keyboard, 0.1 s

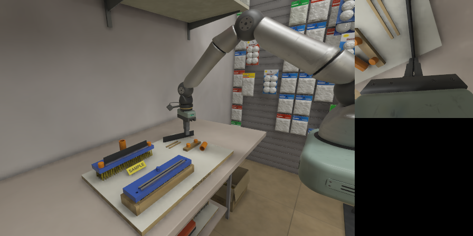R 37 319 828, 0 100 0, -46 0 89, 2. Camera 358, -1 28 96, 100 4 0

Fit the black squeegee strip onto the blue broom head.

> r18 x2
